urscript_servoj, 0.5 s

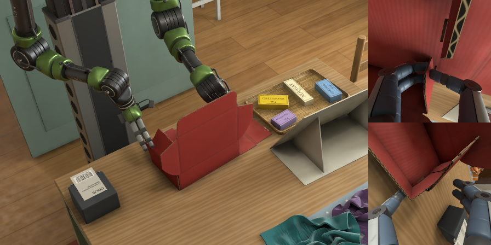R joints -26 -17 109 10 -79 41, 426 -73 84, 72 1 -69, 65 -37 67, 92, tips 0 -55 146, 12 54 147, -12 54 146. L joints -11 9 77 -30 -86 -70, 533 165 26, 17 -19 -97, -4 98 -20, 0, tips 0 6 126, 12 -9 130, -12 -6 129. Torso joints 753. Base. Camera 1532 -592 1293, -63 38 -68, 57 82 -7
servoj([-0.4604, -0.2991, 1.9076, 0.1663, -1.3812, 0.7220]) # right
rq_move(69) # right
set_thumb([0.000, -0.055, 0.146]) # right
set_index([0.012, 0.054, 0.147]) # right
set_middle([-0.012, 0.054, 0.146]) # right
servoj([-0.1905, 0.1588, 1.3419, -0.5158, -1.5047, -1.2297]) # left
rq_move(255) # left
set_thumb([0.000, 0.006, 0.126]) # left
set_index([0.012, -0.009, 0.130]) # left
set_middle([-0.012, -0.006, 0.129]) # left
set_torso([0.753])
set_base([0.000, 0.000, 0.0000])

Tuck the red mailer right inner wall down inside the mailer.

servoj([-0.4748, -0.2915, 1.9094, 0.1323, -1.3773, 0.6772]) # right
rq_move(105) # right
set_thumb([0.000, -0.047, 0.146]) # right
set_index([0.012, 0.044, 0.147]) # right
set_middle([-0.012, 0.044, 0.146]) # right
servoj([-0.1919, 0.1599, 1.3195, -0.5125, -1.4910, -1.2285]) # left
set_thumb([0.000, -0.011, 0.113]) # left
set_index([0.012, 0.009, 0.118]) # left
set_middle([-0.012, 0.008, 0.121]) # left
set_base([0.000, 0.000, -0.0002])
